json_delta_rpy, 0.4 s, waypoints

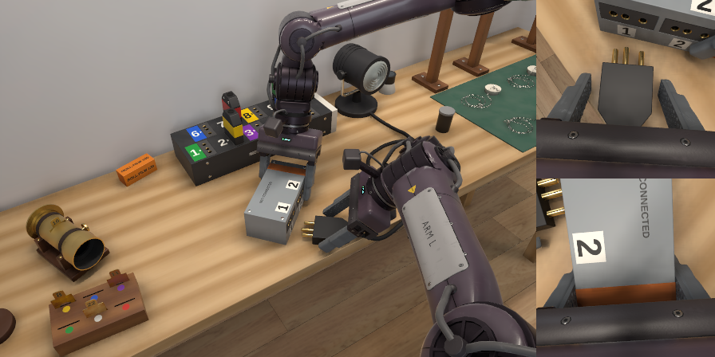R 548 -270 23, 2 34 -94, 100 -6 0, 75. L 449 -193 20, 64 6 -77, 9 -100 0, 69. Camera 389 320 600, 23 -71 -67, -96 -27 -5

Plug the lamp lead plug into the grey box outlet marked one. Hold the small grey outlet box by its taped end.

{"right": {"position": {"x": 0.1, "y": 0.2, "z": -0.1}, "grip": 0.59}, "left": {"position": {"x": -0.9, "y": -1.1, "z": -1.5}, "rotation": {"roll": 0.0, "pitch": 0.0, "yaw": 0.1}, "grip": 0.27}}
